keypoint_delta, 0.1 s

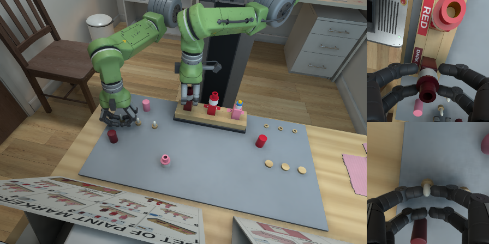R -192 567 477, 0 100 -8, 100 1 6, 7, tips 18 -12 130, 18 10 131, -18 8 129, -18 -9 129. L 39 489 534, 0 100 0, 1 0 -100, 27, tips 19 22 131, 18 -21 131, -18 -22 130, -18 22 131. Base. Camera 1326, 3 76 65, 100 -4 0

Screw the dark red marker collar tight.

R500500500505500500496500500t500501499i500498500m500500500r500500500 L501500500527499503473499496t500500500i500500500m500501500r500499500 B500500500
